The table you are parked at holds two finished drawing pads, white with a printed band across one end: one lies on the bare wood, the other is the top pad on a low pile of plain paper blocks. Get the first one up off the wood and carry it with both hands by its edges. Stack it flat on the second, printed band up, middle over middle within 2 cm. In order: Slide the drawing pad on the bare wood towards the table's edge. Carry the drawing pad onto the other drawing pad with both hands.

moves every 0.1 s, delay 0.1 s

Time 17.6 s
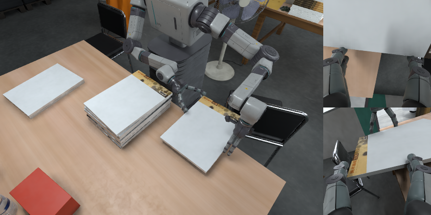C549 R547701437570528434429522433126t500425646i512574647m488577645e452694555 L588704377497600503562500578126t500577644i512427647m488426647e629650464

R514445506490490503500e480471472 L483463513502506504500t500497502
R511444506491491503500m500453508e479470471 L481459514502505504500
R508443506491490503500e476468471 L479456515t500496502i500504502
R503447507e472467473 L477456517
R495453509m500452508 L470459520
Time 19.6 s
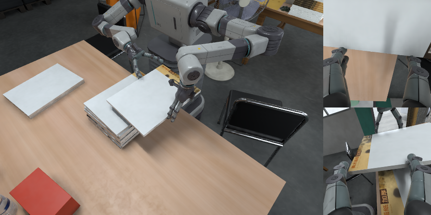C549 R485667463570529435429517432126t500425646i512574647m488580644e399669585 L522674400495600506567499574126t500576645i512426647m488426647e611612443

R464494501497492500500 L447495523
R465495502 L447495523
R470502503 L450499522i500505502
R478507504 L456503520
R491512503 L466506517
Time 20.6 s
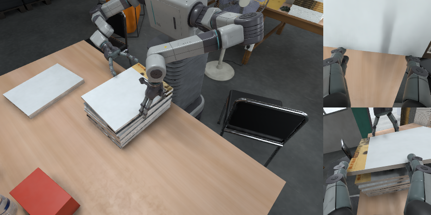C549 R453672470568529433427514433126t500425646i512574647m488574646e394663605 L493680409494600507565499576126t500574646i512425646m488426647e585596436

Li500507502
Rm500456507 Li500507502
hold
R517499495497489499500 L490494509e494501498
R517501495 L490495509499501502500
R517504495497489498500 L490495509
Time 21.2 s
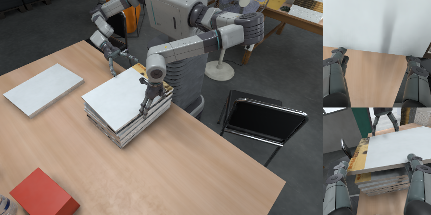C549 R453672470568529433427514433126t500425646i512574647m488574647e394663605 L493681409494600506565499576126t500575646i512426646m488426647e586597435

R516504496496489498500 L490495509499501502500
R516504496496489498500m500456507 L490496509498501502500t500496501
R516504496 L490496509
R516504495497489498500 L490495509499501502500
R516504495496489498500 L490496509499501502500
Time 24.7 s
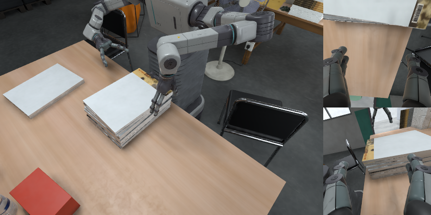C549 R438670490569524432428513432126t500425645i512574647m488574647e396659627 L506666401497600501565501576126t500575646i512426646m488426647e596597439

hold
L501499501
L501500499
hold
hold
L501498501
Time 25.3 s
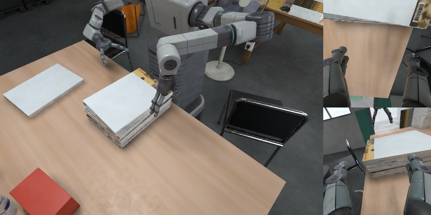C549 R438670490569524432428513432126t500425645i512574647m488574647e396659627 L506666400497600501565501576126t500575646i512426646m488426647e596597439

hold
hold
hold
hold
hold
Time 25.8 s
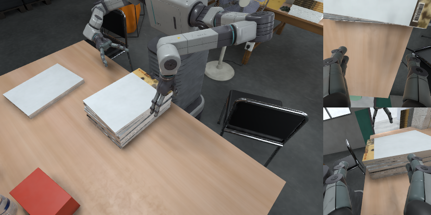C549 R438670490569524432428513432126t500425645i512574647m488574647e396659627 L506666400497600501565501576126t500575646i512426646m488426647e596597439

hold
hold
hold
hold
hold
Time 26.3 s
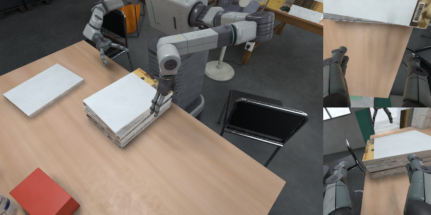C549 R438670490569524432428513432126t500425645i512574647m488574647e396659627 L506666400497600501565501576126t500575646i512426646m488426647e596597439

done
